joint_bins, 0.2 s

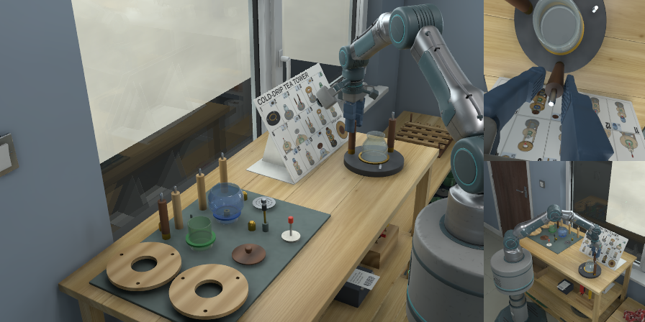R joints 39 52 71 0 56 -33, 561 -435 125, 1 -1 -100, 10 99 -1, 31. Torso joints 205. Base. Camera -190 1222 946, 52 -72 -46, -82 -57 -4

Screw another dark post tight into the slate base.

130 127 131 129 128 34 87 128 128 128 128
